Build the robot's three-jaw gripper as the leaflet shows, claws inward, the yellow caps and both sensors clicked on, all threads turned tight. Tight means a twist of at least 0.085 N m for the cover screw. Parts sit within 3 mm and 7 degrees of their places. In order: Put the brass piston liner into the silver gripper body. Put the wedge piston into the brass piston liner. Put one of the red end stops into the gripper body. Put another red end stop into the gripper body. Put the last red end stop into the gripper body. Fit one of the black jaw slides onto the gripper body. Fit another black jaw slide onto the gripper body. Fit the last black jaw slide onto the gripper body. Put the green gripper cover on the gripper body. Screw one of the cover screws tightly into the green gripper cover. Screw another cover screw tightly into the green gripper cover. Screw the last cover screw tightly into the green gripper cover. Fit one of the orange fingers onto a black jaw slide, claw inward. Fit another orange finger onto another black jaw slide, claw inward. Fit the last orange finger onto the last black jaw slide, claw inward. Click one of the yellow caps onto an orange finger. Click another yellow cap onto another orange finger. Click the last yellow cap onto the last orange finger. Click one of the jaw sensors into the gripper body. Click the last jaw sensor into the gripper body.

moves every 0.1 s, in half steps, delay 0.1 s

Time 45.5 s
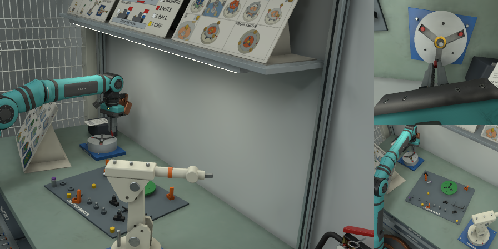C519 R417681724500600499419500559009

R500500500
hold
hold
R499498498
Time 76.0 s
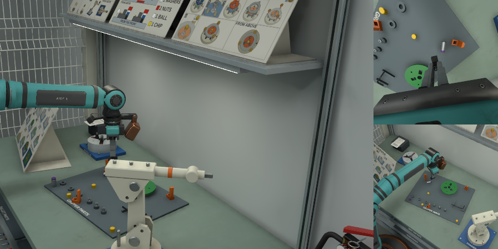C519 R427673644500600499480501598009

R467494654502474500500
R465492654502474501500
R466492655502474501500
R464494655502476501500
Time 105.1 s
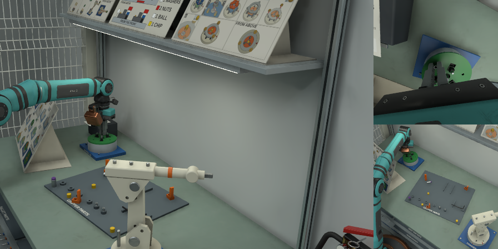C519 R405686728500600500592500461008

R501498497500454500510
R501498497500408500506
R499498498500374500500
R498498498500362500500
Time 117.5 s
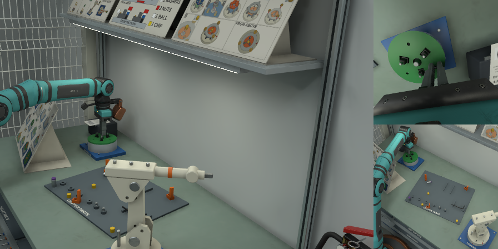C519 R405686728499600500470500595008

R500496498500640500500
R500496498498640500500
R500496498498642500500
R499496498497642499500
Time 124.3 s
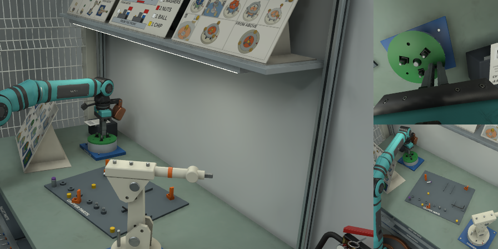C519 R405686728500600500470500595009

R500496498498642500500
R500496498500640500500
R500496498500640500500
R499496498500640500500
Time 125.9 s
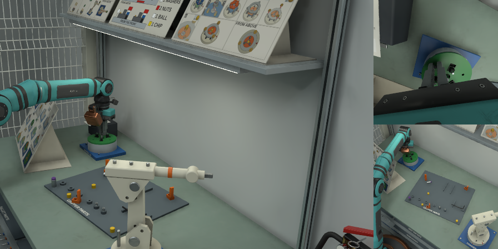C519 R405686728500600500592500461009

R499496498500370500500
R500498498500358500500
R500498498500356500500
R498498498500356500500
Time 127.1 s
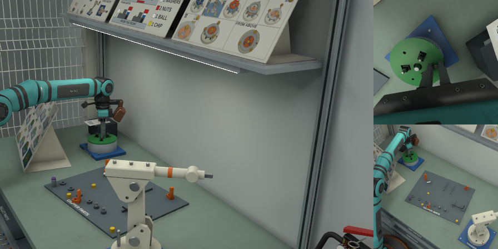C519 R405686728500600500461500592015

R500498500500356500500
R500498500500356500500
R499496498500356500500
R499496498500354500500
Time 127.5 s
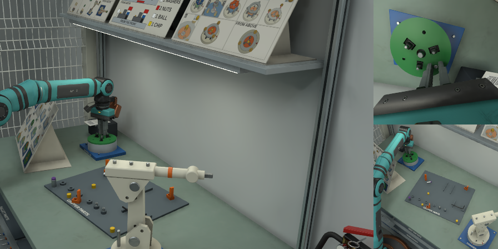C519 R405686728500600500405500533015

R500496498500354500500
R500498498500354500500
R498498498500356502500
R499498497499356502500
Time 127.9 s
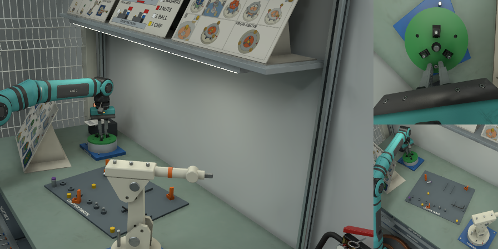C519 R405686728501600500413501451015

R498498499500356500500
R499498499500362500500
R499496498500402500500
R499496498500446500500
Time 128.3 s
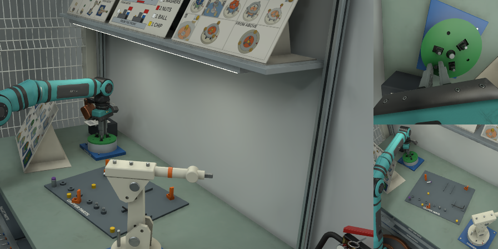C519 R405686728500600500475500403015

hold
hold
hold
hold
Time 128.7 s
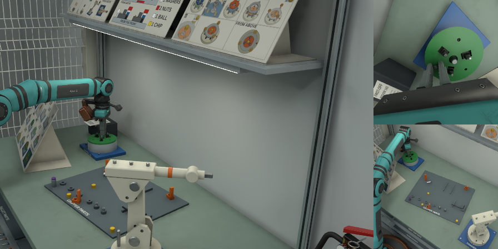C519 R405686728500600500490500401015

R498498498500546500485
R498498498500594500500
R498498498500630500500
R497498499500642500500
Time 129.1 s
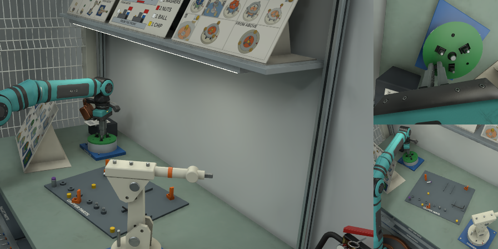C519 R405686728500600500451500413009

R499498498500644500500
R499498498500644500500
R498498499500646500500
R498498499500646500500
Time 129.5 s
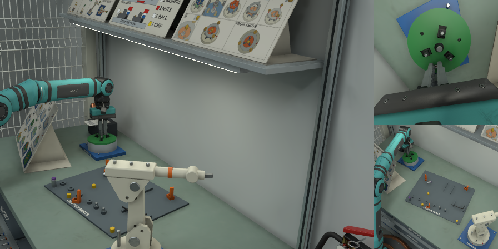C519 R405686728500600499403500477009

R498498500500646498500
R500498498500644498500
R500498498500644498500
R499498498500644500500
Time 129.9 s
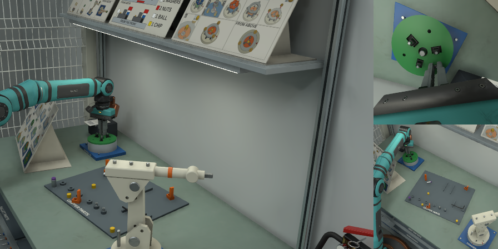C519 R405686728500600500418500557009

R499498498502646499500
R499498499501646499500
R499498497498646499500
R501496498498644499500
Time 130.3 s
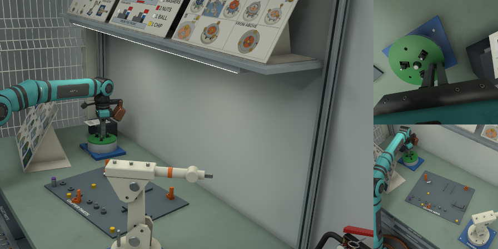C519 R404686728500600501487499599009

R500496498498644500500
R500496498500646500500
R499496498500646500500
R499498498500646500500
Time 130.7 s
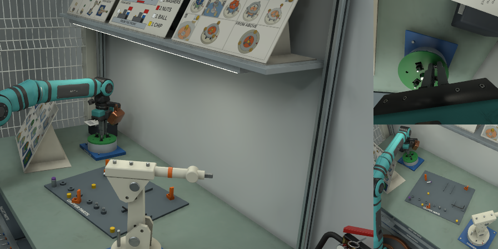C519 R405686728500600501565500576009

R499498498498646501500
R498498499500646500500
R498498499500646500500
R498498500500638500500
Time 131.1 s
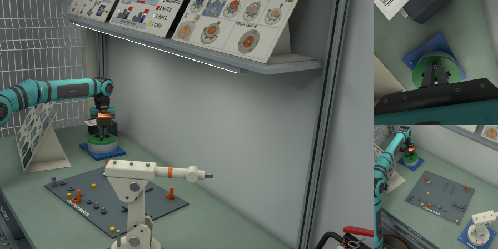C519 R405686728500600500600500503009

R500498498500598500500
R500498498500554502500
hold
R499496498500506500500
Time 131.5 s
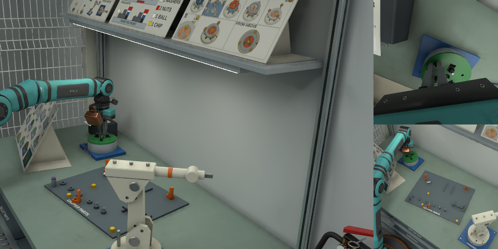C519 R405686728500600500592500461008

hold
hold
hold
R499496498500500500513
hold
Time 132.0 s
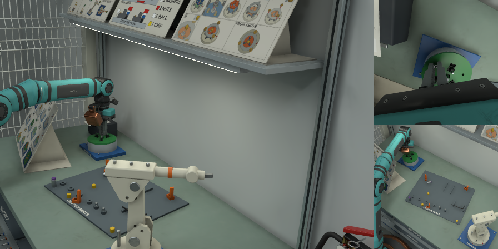C519 R405686728500600500592500461008

hold
hold
R499482498
R499454494
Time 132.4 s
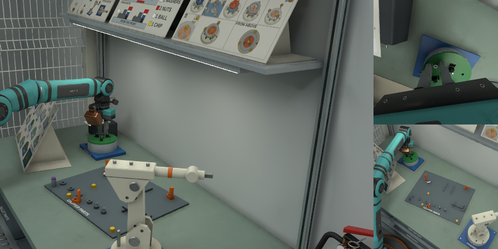C519 R405686728500600500592500461021

R503436471500494500500
R508436433500486500500
R516452393500474500500
R519472363500464500500
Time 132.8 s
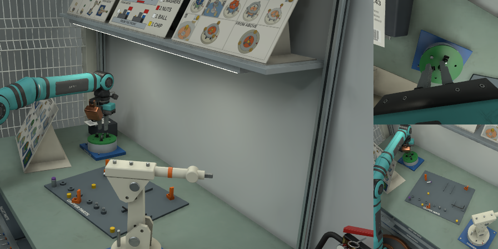C519 R406677719500600500594500467021

R523488348500456500500
R524498341500448500500
R524500341500444500500
R523500339500440498500
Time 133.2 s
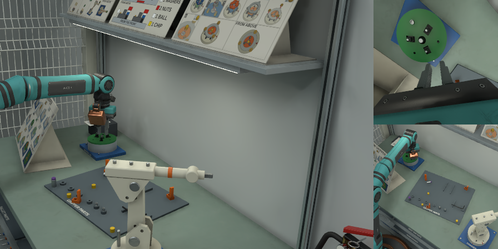C519 R410675694499600501600501494021

R523498340500436498500
R524498339498432498500
R523500340498430500500
R523500339498428500500
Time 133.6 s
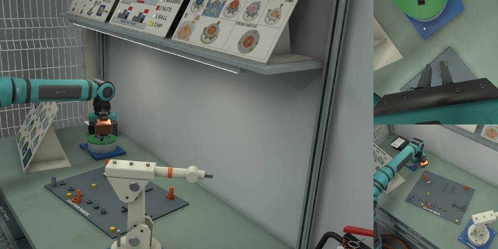C519 R414676667500600501595500532021

R524500339498428499500
R524498340499428497500
R524500340499428497500
R524500339498428499500
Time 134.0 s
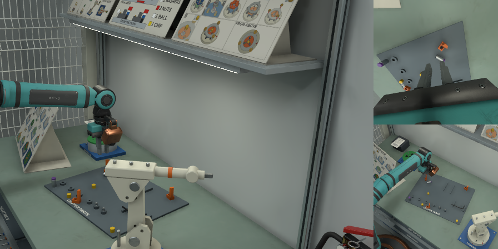C519 R419676641500600501574500567021

R523500337499428499500
R523500340499430499500
R523500340499434498500
R522500339499436498500
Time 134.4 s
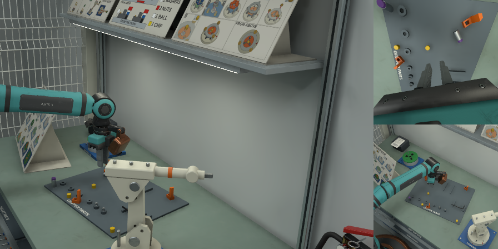C519 R423677615500600501542499591021

R525500339497440499500
R524500339497444499500
R523510348498452499500
R520530360498458498500
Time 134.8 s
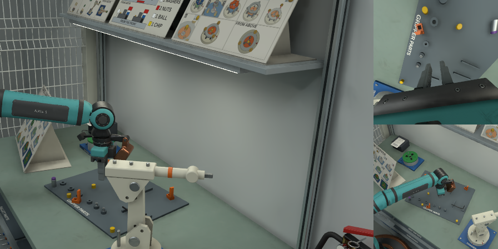C519 R427677588500600501510499599021

R515556392498468500500
R509584432498478500500
R504580468
R500554488
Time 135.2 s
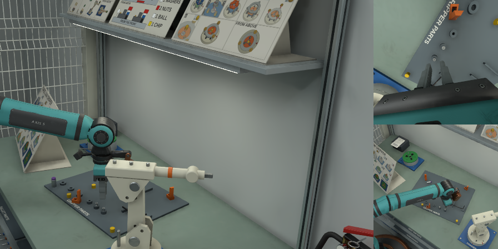C519 R429689574499600500495500600021

hold
hold
hold
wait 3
R498496502
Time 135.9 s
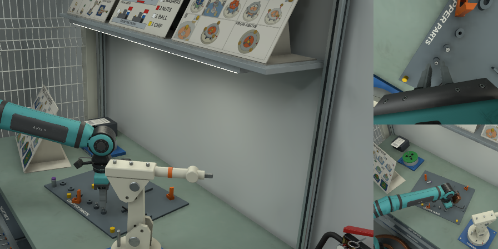C519 R429692574500600500495500600021

hold
hold
R496498500
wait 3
R498512500
R498526502
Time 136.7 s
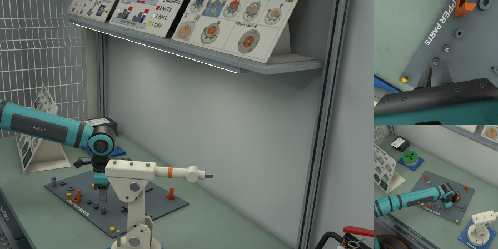C519 R429692574500600500495500600021

R498532502
R498526500
R498514500
hold
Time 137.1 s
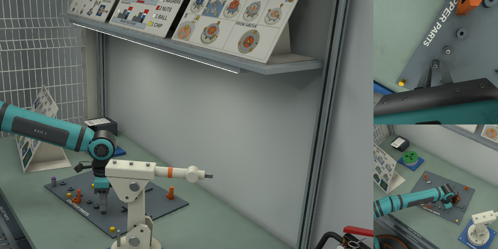C519 R429697574500600500495500600021

hold
hold
R498498500500500500479
hold
hold
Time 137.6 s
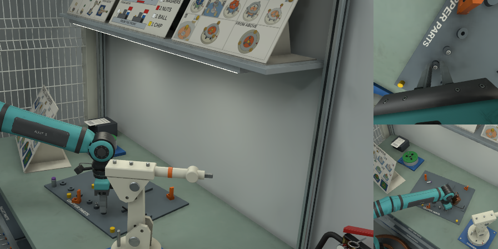C519 R429698575500600500495500600011

hold
R498492500
R498468500
R496440504500498498500
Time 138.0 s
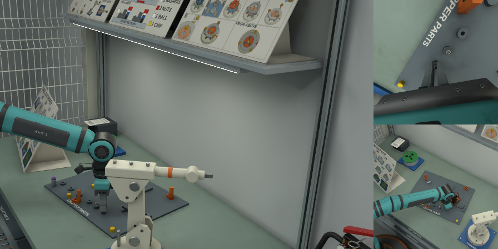C519 R429697575499600500495500600009

R495418528500486498500
R491416560500470500500
R487434599500446500500
R485460629500426500500
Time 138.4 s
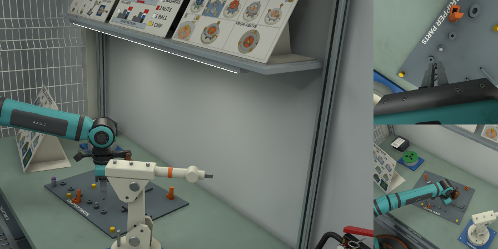C519 R429684583500600499481501598009

R481480645502406500500
R481490653502394501500
R480492654502382501500
R481494655502374501500
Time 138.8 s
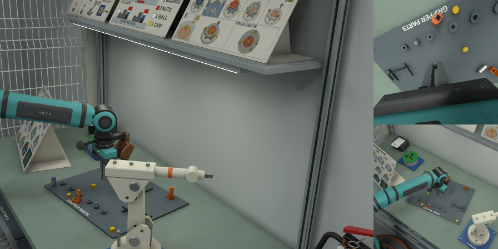C519 R426682607500600499430501572009

R481494652501368501500
R482496648501366502500
R482496644503366501500
R482494642502366501500
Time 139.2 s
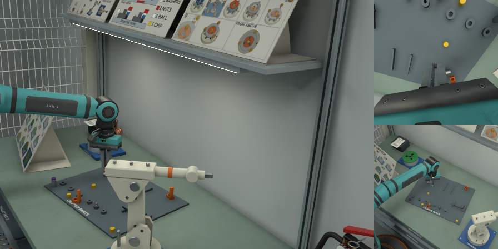C519 R423681632500600499400500504009

R484496641502366502500
R483494641502366500500
R483496645502366501500
R482494645502366501500
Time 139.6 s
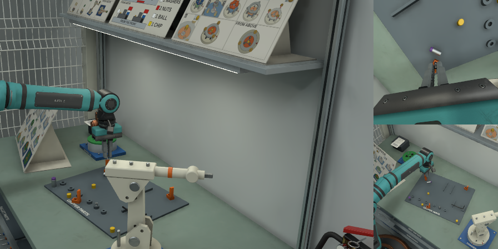C519 R421680655500600500425500434009

R482496650501366501500
R482496652500368500500
R482494654500374500500
R482494654500382500500
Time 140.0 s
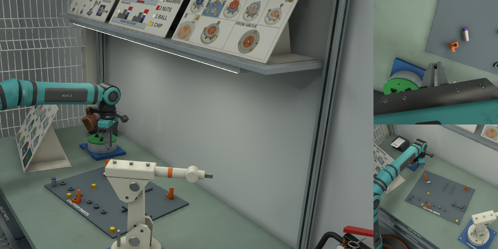C519 R418680680500600499492499400009

R481494654502394500500
R481498647502408500500
R484504626502428500500
R488512598502448501500
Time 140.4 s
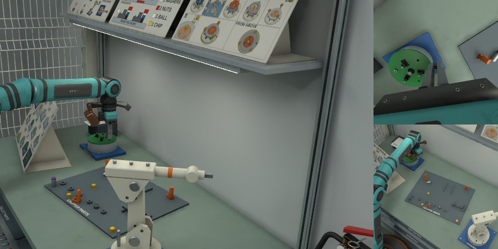C519 R416680704500600500546500411009

R492514559
R495510527500486500500
hold
R498500499
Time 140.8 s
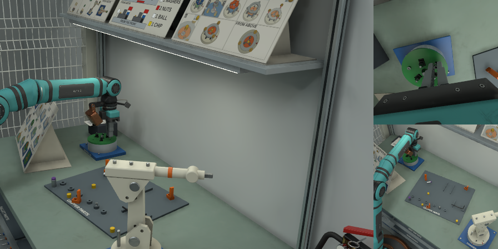C519 R415682712500600500557500418009

hold
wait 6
R500498497
hold
hold
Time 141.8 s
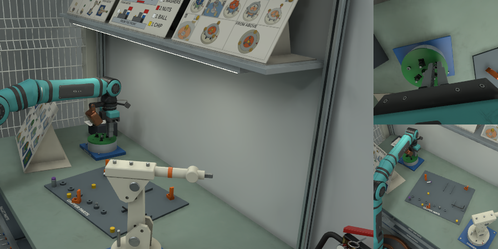C519 R415682712500600499557500418009

hold
R500502497
R500508497
R500512497
R498514499
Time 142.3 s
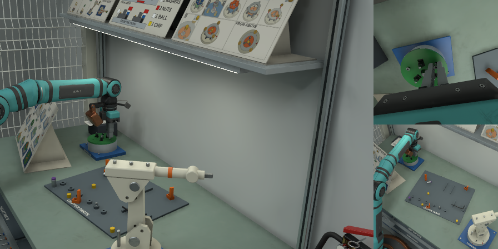C519 R415683712500600499557500418009

R498514499
R498514499
hold
hold
